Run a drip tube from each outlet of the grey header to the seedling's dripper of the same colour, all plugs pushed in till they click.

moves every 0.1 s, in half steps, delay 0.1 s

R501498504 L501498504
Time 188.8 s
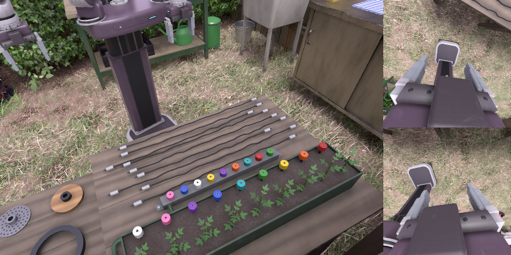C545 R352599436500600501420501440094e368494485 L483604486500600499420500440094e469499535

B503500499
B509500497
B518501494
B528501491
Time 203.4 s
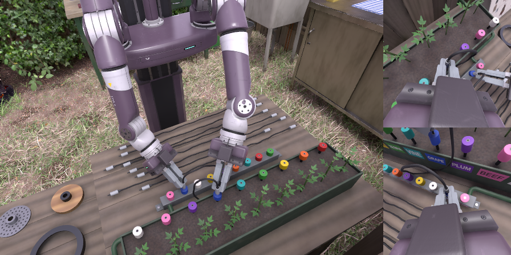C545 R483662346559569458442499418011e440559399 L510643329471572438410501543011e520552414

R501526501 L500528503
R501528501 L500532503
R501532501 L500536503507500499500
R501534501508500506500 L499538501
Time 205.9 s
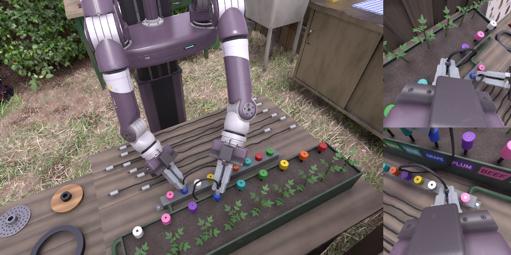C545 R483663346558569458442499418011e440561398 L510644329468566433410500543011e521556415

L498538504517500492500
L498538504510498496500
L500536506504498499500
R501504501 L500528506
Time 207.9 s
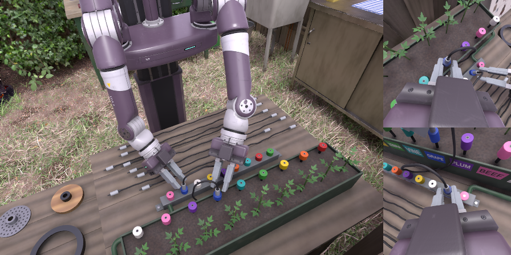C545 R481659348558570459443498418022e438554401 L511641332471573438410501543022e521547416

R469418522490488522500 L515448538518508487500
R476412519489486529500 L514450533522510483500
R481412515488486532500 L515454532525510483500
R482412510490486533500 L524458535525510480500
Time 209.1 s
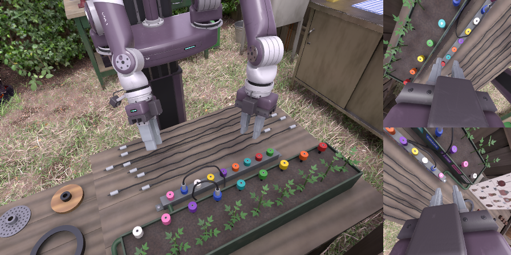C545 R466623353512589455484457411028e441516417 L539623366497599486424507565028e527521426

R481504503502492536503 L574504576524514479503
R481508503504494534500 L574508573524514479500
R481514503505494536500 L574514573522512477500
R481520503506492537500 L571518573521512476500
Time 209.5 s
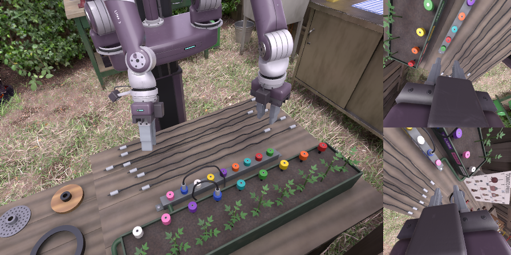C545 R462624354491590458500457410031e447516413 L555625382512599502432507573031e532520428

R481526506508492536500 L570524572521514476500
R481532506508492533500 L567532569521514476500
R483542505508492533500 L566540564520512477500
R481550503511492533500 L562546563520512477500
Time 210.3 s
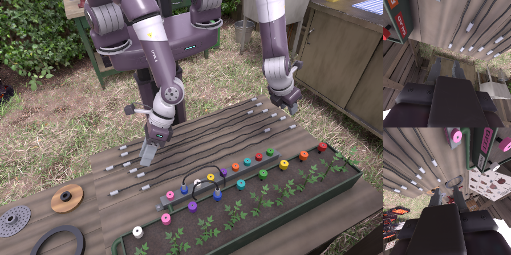C545 R454644355451580467530480407031e463539400 L582644408547585524449504586031e540537425

R486576505511490530500 L538572539517512474500
R487576504511488528500 L532574533515512475500
R490568504509490522500 L526566525512510481500
R493556504505494514500 L517554519509506486500
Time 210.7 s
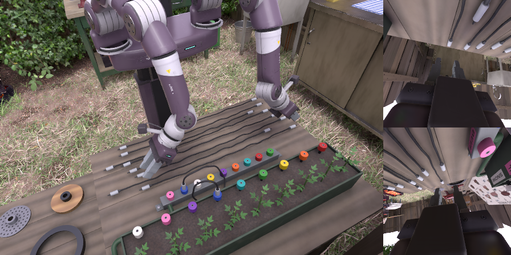C545 R452661356436571470540497408031e470559397 L591660416562572529457501590031e542556422

R496538504 L509538513
R497520503500498500500 L505522509500502497500
R497508503 L500508506
R499502501
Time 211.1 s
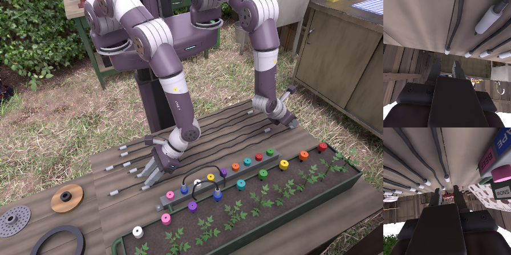C545 R451668356433568469542500409031e470566396 L593667418566569530458500591031e543563422

Le505498482
Le507498481
Le507498481
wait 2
Le507498481
Le505498482
R497498500 L497498500
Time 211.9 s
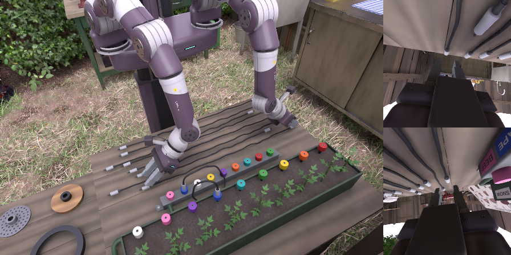C545 R451668356434568469542500409031e470566396 L593667418566569530459500591031e543563422

hold
hold
Le505498482
Le505498482
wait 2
R489514494500500500491 L508512500500500500491
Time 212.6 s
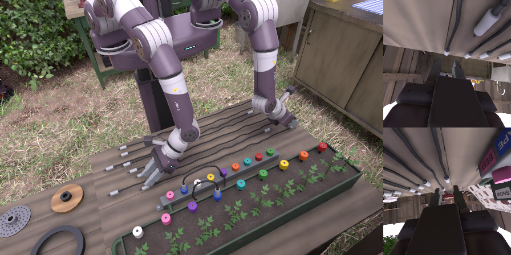C545 R451668356434568469542500409031e470566396 L593667418566569530459500591031e543563422

R482528489500502500500 L517526501
R485530489 L513530502
R493524495 L504524502
R496518501 L501518501499500499500
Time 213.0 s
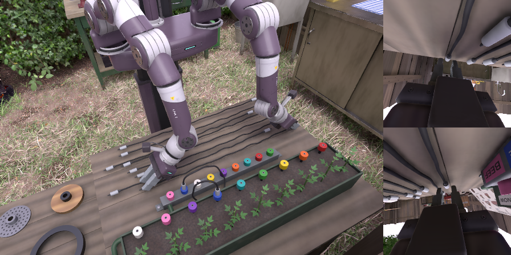C545 R448674353433568470541500409022e469572394 L595673418566569530458500591022e545569422

R497512503 L500510503
L497504503
hold
hold
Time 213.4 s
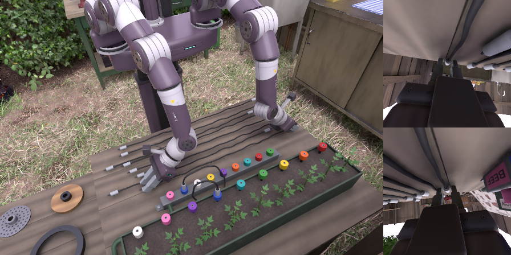C545 R448676354433568470541500409022e468574394 L596674418567568530458501591022e545571422

R499502501500500500478 L499500501501500501478
hold
hold
L497500503500500500500
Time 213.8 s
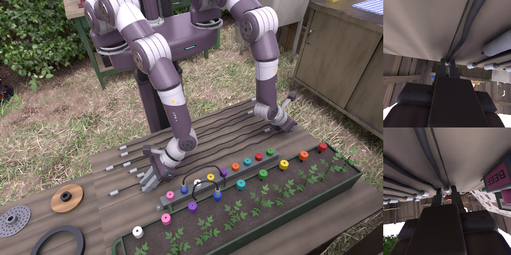C545 R448676354433568470541500409022e469574395 L596674418567568530458500591011e545571422

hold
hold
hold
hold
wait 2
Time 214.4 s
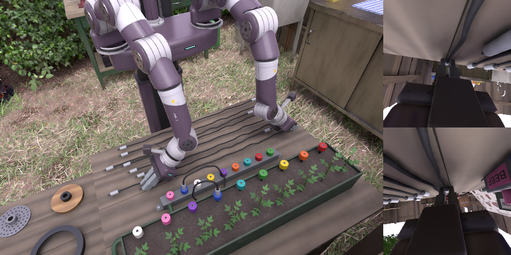C545 R448676354432567470541500409011e469574395 L596674418567568530458501591011e545571422

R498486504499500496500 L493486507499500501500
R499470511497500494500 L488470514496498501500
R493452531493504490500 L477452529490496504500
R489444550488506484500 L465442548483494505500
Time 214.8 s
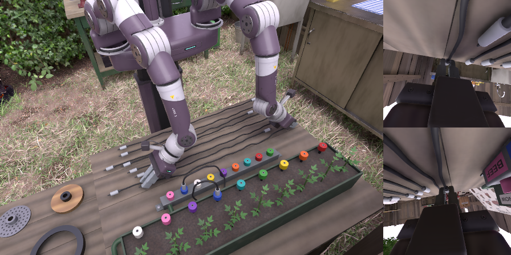C545 R448670356436570469540496409011e468566396 L593669420566570528458504591011e545563423

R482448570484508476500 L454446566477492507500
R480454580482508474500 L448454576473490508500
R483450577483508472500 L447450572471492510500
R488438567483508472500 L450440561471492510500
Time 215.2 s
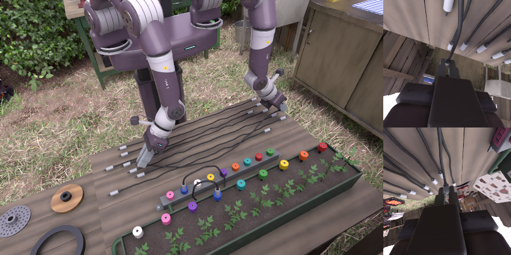C545 R445659372448576462533476409012e464547406 L583658435560578516453519586011e543544433

R496420549483508472500 L457424542472492511500
R504406534485508471500 L466410522472492511500
R512400519483506469500 L471402504472492511500
R518398505483506469500 L475402490471494513500
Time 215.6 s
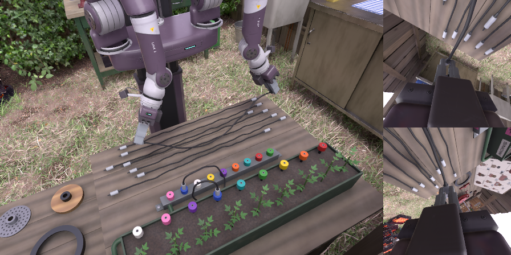C545 R446640380465581453521458412011e453527421 L575640440553585501446533578011e538523448

R525400486485506471500 L477404472471496513500
R534406466486506470500 L478410458471496513500
R545418446485504468500 L478424439472496514500
R550432430485502468500 L476438425474496516500
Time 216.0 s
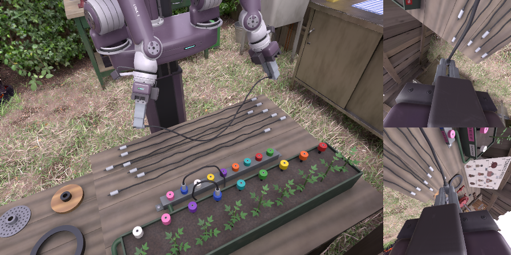C545 R453621374482582445507446416011e442513430 L570621432545588484441543568011e529506462

R554452417488502468500 L476456414472496517500
R556468410489502467500 L475472409472496517500
R557480405489500467500e516502448 L474482405472498520500
R557486405491500466500e520504436 L471488402473498521500
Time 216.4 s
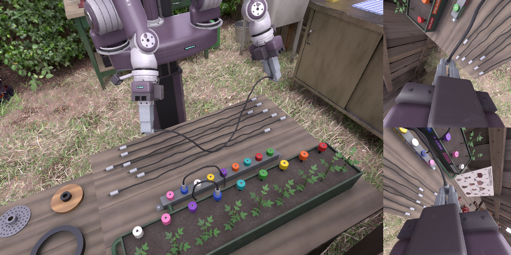C545 R466613354500579439491439421011e442512424 L565614413535588468433547557011e526504462

R557494408494500463500 L467492401473498521500
R556496410496498463500 L457496401475498523500
R551496419500498465500 L446494404478498523500
R547498433503500465500 L437498406479498524500
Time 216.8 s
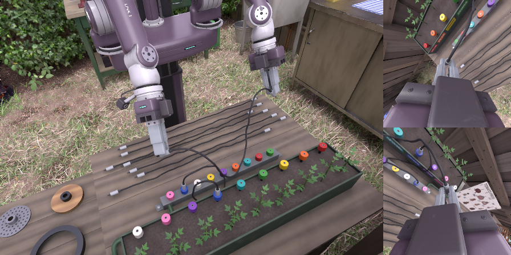C545 R478613335520576438476443422011e443520414 L556614392522586454424545548011e525510457

R543502446508502464500 L428500411480496526500
R536506459512502465500 L422504419483496529500
R530512476514502468500 L416512428484496530500
R523518487517504471500 L413524436484494530500
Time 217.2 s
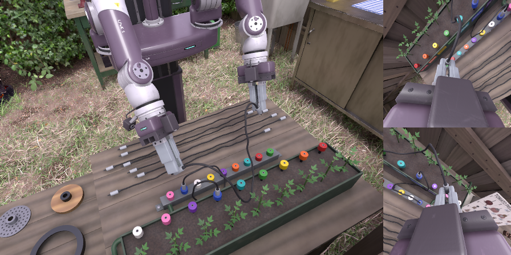C545 R486615325538574444462457418011e442529408 L540616374506583444415533540011e522517451

R519528494520506471500 L419542446487494530500
R516540497523508474500 L429560454489494529500
R514550498524510476500 L443576463490492531500
R511556501525510477500 L455586471491490529500
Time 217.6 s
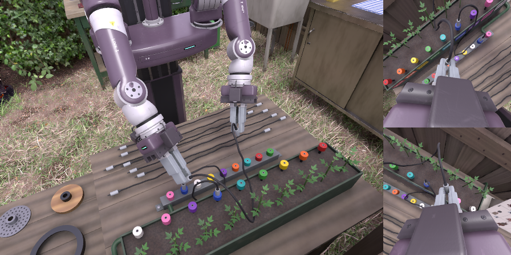C545 R490623324549574454450480416011e442537401 L524629364491578438407516533011e519533446

R507556502522510480500 L466590480491490526500
R504552502518510484500e499524484 L475588487493492522500e506588473
R503544503512508489500 L485578492495494515500
R503536503507504496500 L492562497497496508500e506554473
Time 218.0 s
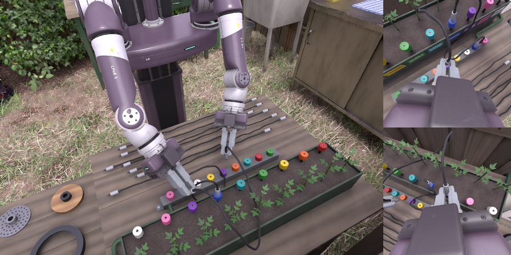C545 R491635324554574460443498418011e443545395 L518648360483574435404501527011e520552441

R501522504503500497500e503512492 L496542501e504534480
R500512503 L499522501
hold
L500500503
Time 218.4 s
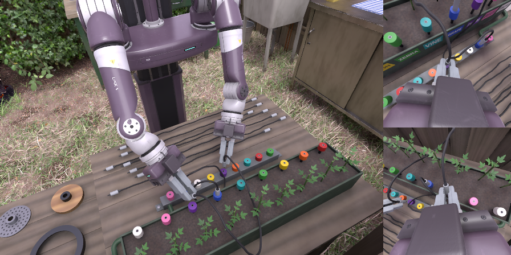C545 R491639324555574461443500418011e443547393 L518654360482573434404500527011e520556438

hold
hold
R500498503 L500498500
hold
hold
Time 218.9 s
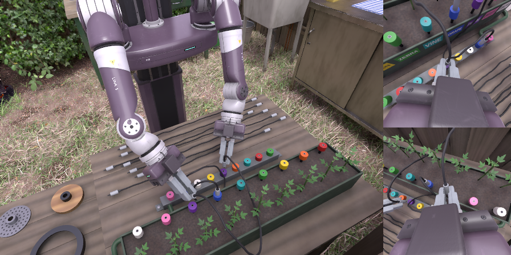C545 R491639324555574461443500418011e443547393 L518655360482573434404500527011e520556438

L500498503
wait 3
R501498504 L503498503
hold
L500498503
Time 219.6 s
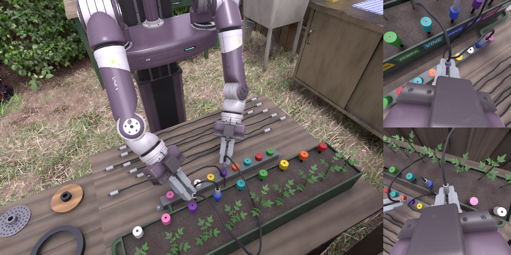C545 R491639324555574461443500418011e443547393 L518655360482573434404500527011e520556438

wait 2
R500490503
R500482503
R500470503
R500462503
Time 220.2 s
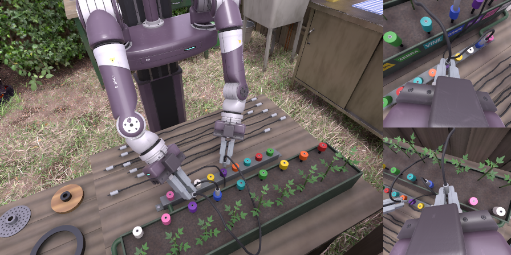C545 R491637324555574461442500418011e443544394 L518655360482573434404500527011e520556438

R500468503
R500480503
R501488501
hold
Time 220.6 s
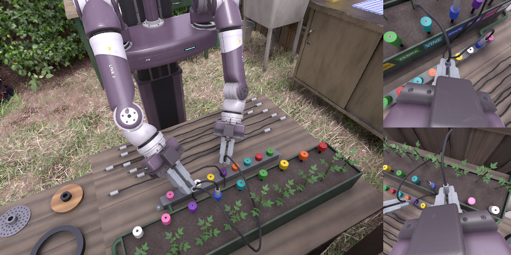C545 R491631324555574461443500418011e443540394 L518655360482573434404500527011e520556438

hold
hold
hold
R500506503
R500514503
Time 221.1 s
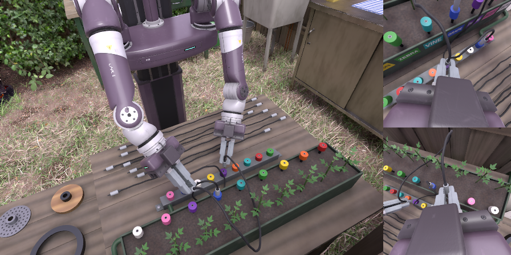C545 R492631324555574461443500418011e443541394 L518655360482573434404500527011e520556438

R499524501
R499530501
R500526503
R500518503
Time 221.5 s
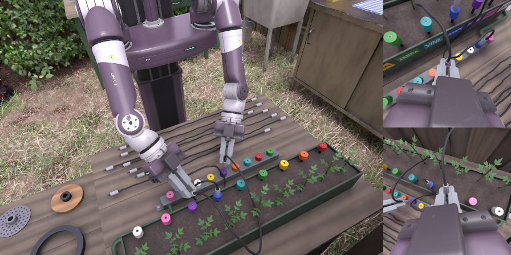C545 R491637324555574461443500418011e443546393 L518655360482573434404500527011e520556438

R500508503
hold
hold
R500498503
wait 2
R510506493
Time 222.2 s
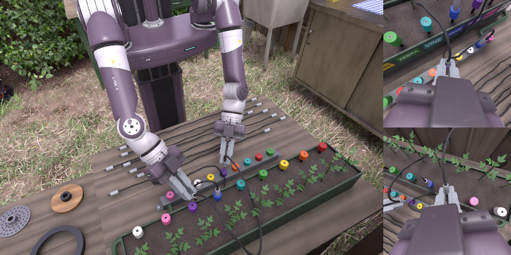C545 R491639324555574461443500418011e443547393 L518655360482573434404500527011e520556438

R522514483
R528522480
R526524482
R515520489
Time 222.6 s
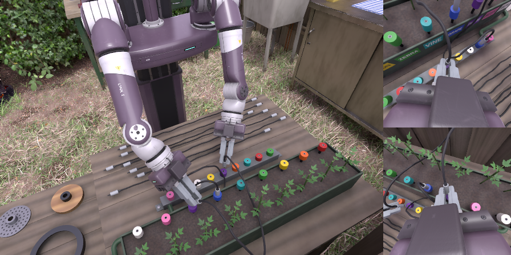C545 R496643320555574462443500418011e447552389 L518655360482573434404500527011e520556438

R504514499
R498508504
R496508504
R490502507
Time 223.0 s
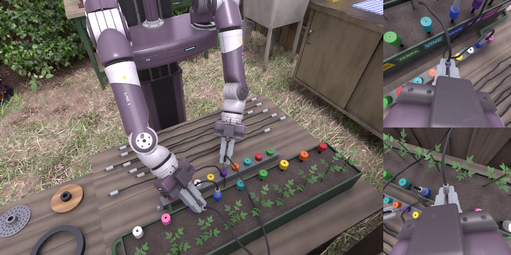C545 R497646319555574461443500418011e447555388 L518655360482573434404500527011e520556438

R485498511
R479494516
R475494520
R479498516
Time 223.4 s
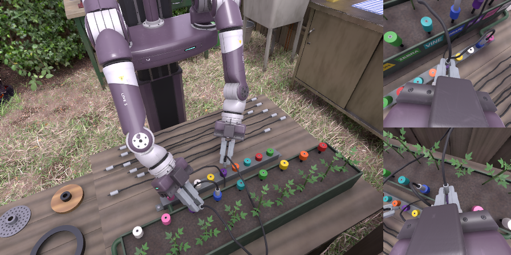C545 R494646321556573461443500418011e445554390 L518655360482573434404500527011e520556438

R490498509
R501494501
R510488496
R509482498
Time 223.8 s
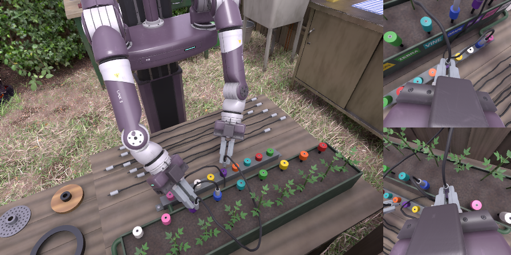C545 R493645321555574461443500418011e445553390 L518655360482573434404500527011e520556438

R503482503
R490486509
R481492515
R485494511
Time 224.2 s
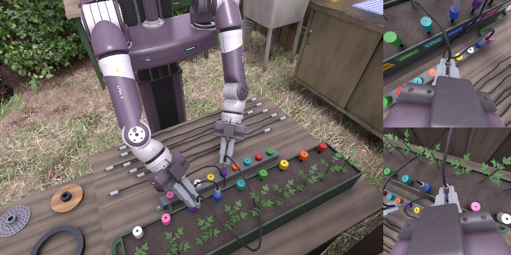C545 R493643322555574461443500418011e444550391 L518655360482573434404500527011e520556438

R494498505
hold
hold
hold
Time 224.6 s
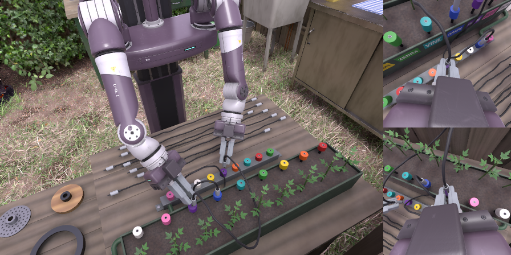C545 R491642323555574461443500418011e443550391 L518655360482573434404500527011e520556438

R500496503
hold
hold
R498500504 L499506501
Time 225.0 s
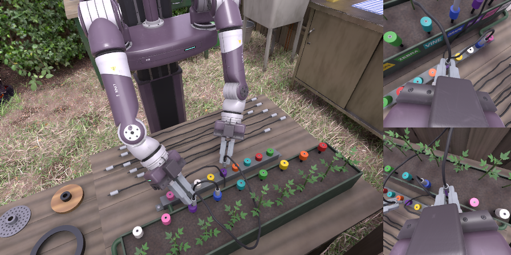C545 R491642323555574461443500418011e443550391 L518655360482573434404500527011e520556438

R497502505 L496516501
R497502503 L496516501
R499502501 L496512501
hold
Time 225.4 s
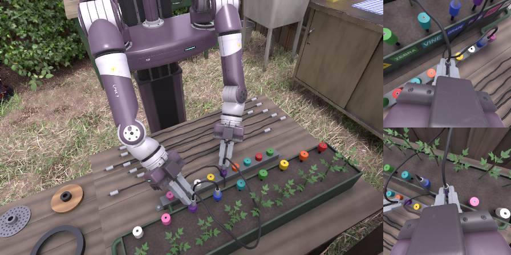C545 R491643323555574461443500418011e443550391 L517658359482573434404500527011e520560437

L500500503
hold
hold
R500498503
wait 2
R500502503 L500500503
R500504503 L500502503
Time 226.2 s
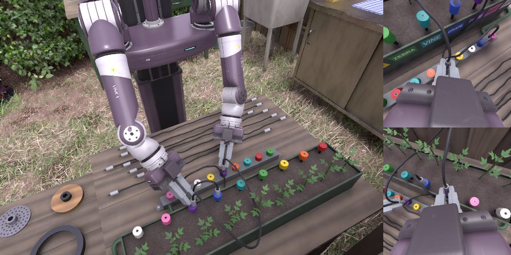C545 R491644323555574461443500418011e443551391 L517658360482573434404500527011e520560437

R500506503 L500506500
R500510503 L500508500
R500516503 L500512503
R500522503 L500516503
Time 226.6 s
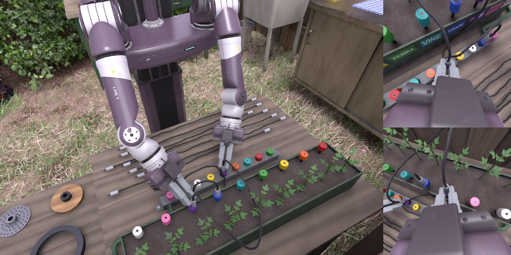C545 R491644323556573460443500418011e443552391 L517660359482572433404501527011e520562437

R500530503 L500522503
R498538504504500504500 L500526503
R498546504507502507500 L500530503506500500500
R498552504 L500534503
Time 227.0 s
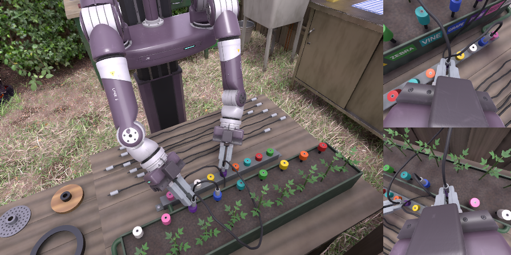C545 R491644323557571459443499418011e443554391 L517661359482571432404501527011e520564437

R497556505 L500536503
R497556508 L500538503
hold
L499530501511498498500
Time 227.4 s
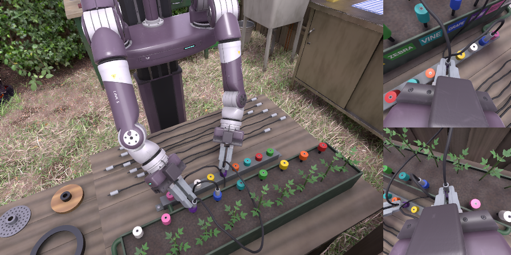C545 R492645322558570458442499418011e443556391 L517662359481570431404500527011e521566437

hold
L499528501
R492538510 L500522503
R492530510 L500514503509500498500
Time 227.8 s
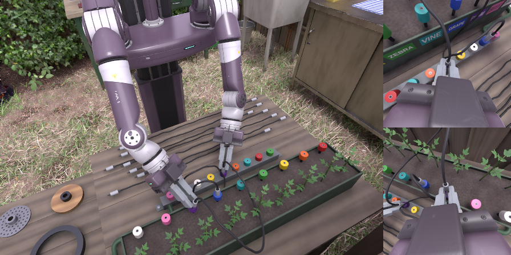C545 R492646322557571459442499418011e443556391 L517662359481571432404500527011e520565437

R492522510508500509500 L500506503
R492514510 L499500501
hold
R492512510504500504500 L499500501
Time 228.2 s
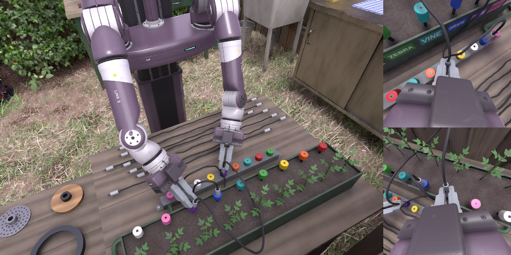C545 R492645322556573460442499418011e443553391 L517662359482573434404500527011e520563437

L499500501500500500500
hold
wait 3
R494506508
R494500508
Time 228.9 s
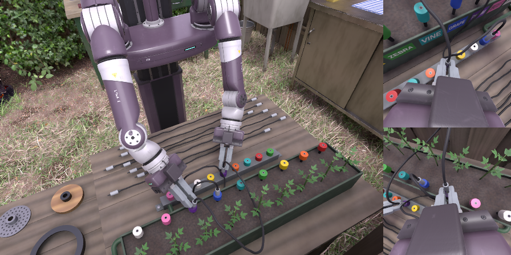C545 R492645322556573460443499418011e443553391 L517662359482573434404500527011e520563437

R495494507
R500486503
hold
R500496503
